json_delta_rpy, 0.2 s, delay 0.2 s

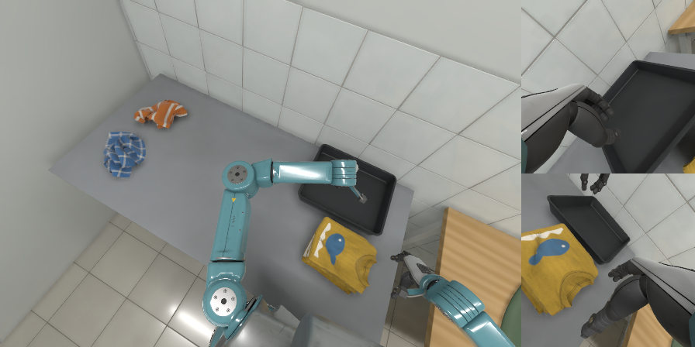R 480 -104 944, -17 -6 -98, 94 30 -18, 96, tips 18 -9 124, 21 106 124, 5 107 125. L 639 190 958, 0 0 -100, -100 -2 0, 27, tips 15 -26 124, 21 -68 125, 4 -68 125. Base. Camera 134 213 1692, 41 25 -88, 63 -77 7

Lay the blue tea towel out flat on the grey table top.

{"right": {"position": {"x": 10.3, "y": 13.3, "z": 0.1}, "rotation": {"roll": 0.4, "pitch": -1.2, "yaw": 4.2}, "grip": 0.75, "thumb": {"thumb_x": -0.4, "thumb_y": 5.1, "thumb_z": 0.5}, "index": {"index_x": -0.1, "index_y": -4.4, "index_z": 0.2}, "middle": {"middle_x": -0.1, "middle_y": -6.7, "middle_z": 0.2}}}
